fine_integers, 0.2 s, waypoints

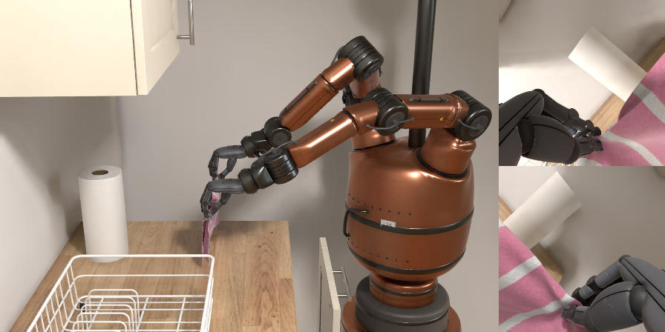R 562 -279 1067, 31 -29 -91, 66 -62 42, 0, tips 12 30 105, 16 41 105, 3 40 105, -11 38 102. L 728 -116 1063, 33 -30 -89, -66 61 -45, 0, tips 13 -31 106, 20 -41 105, 5 -41 107, -11 -38 102. Camera 1668 1024 1694, -65 -68 -33, -72 69 -1
56210,-27946,106675,25094,10785,2479,0,1206,3038,10489,1588,4091,10500,317,4041,10540,-1063,3846,10179,72796,-11573,106298,-11544,26467,-6201,0,1320,-3114,10557,2035,-4122,10528,507,-4106,10668,-1066,-3780,10202

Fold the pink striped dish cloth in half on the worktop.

55895,-27674,106380,25004,10813,2522,0,1452,5328,9523,1655,2894,9989,390,3456,10233,-1058,3868,10216,72482,-11225,105891,-11530,26444,-6257,0,1548,-5608,9497,1610,-2931,9957,407,-3175,10117,-1066,-3773,10202
